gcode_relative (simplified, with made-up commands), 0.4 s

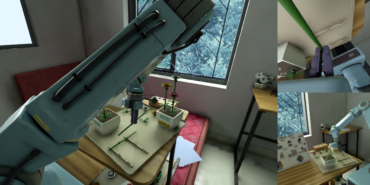R 461 9 885, -27 -9 -96, -33 -92 18, 4. Camera 42 -266 1232, 79 47 -40, 52 -86 0

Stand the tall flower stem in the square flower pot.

G91 G1 X32.2 Y46.7 Z62.7 A-14.2 B-19.3 C-5.0 S1.3
